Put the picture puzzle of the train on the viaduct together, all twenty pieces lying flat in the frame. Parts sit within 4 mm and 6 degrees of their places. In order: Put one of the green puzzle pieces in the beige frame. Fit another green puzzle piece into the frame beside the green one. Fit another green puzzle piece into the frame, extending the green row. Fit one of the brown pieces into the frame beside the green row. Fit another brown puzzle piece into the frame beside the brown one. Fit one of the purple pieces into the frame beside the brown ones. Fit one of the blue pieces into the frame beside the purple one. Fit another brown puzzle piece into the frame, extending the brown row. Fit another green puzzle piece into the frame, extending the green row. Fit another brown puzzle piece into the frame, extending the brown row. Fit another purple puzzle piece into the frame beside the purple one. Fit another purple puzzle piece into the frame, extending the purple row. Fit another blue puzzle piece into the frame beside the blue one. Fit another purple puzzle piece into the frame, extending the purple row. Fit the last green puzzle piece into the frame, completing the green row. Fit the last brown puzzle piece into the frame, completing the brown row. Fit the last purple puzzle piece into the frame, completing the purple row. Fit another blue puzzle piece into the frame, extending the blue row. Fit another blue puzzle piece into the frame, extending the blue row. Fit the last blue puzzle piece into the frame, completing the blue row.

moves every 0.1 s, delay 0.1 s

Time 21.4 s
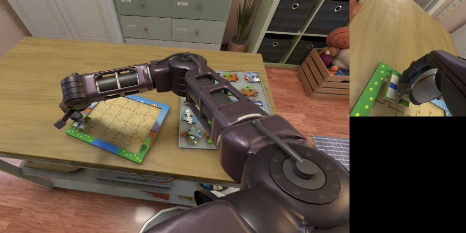C555 R421618330500600502415499553005t512530604i520548605m506547606r492535551l482534546e508570328 E466555

R501504499
R500508499501503500500t501505499
R500510499e499502499
R500510499
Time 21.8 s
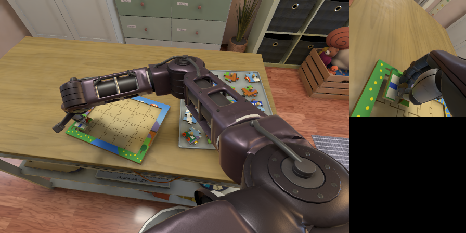C555 R421620330500600503419498558005t512530604i520548605m506547606r492535551l482534546e507571327 E466555

R500508499m499497498
R500506499r500500499
R500505499
R499505499
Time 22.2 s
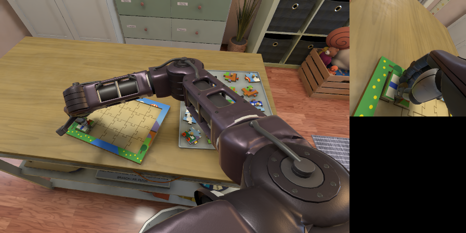C555 R422623330500600504419498558005t513530605i520548605m505546605r492535550l482534546e507573327 E466555

R499505498
R499504498501501500500
R499502498
hold
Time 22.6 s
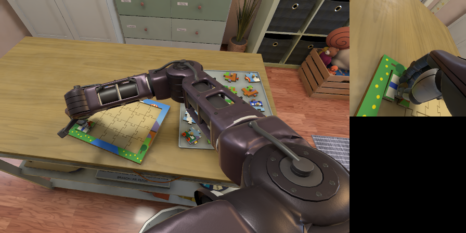C555 R421625330500600504419498559005t513530605i520548605m505546605r492535550l482534546e507574326 E466555

hold
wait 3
R500500498
hold
hold
